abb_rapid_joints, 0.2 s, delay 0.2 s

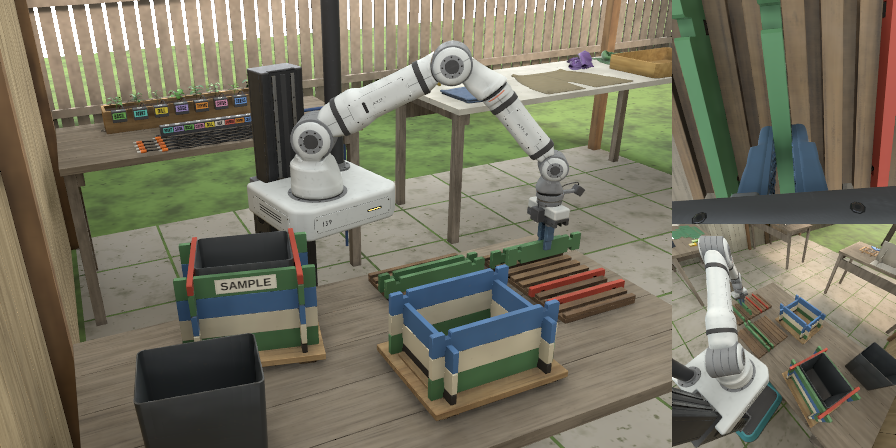R joints -47 56 84 0 40 -32, 482 455 94, 0 0 -100, 98 -19 0, 11. Torso joints 597. Base. Camera 1488 -856 880, -77 49 -41, 55 83 -3
MoveAbsJ [-47.1,56.3,83.9,0.3,39.6,-32.2], vmax, fine, tool0;
g_MoveTo 11.4;
Set_torso [597.2];
Set_base [0.0,0.0,0.0];

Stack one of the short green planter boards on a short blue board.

MoveAbsJ [-43.6,47.2,89.5,-0.1,43.4,-29.2], vmax, fine, tool0;
g_MoveTo 0.5;
Set_base [-0.2,0.0,0.0];
